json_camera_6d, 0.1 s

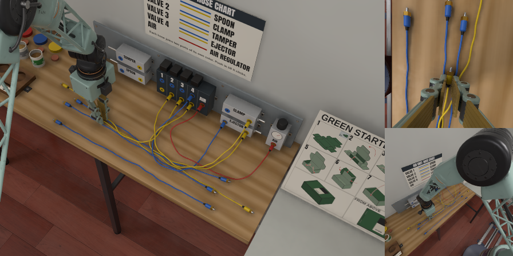R -323 -41 1501, -6 57 82, 56 -66 50, 11. Base. Camera 2098, 5 -57 -82
{"arm": {"position": [-0.323, -0.041, 1.501], "rotation": [-0.825, -0.488, 0.285, 0.563, -0.658, 0.500], "gripper": 0.011}, "base": [0.000, 0.000, 0.000]}

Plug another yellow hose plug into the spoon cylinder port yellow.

{"arm": {"position": [-0.322, -0.044, 1.498], "rotation": [-0.815, -0.500, 0.294, 0.577, -0.650, 0.495], "gripper": 0.000}, "base": [0.000, 0.000, 0.000]}
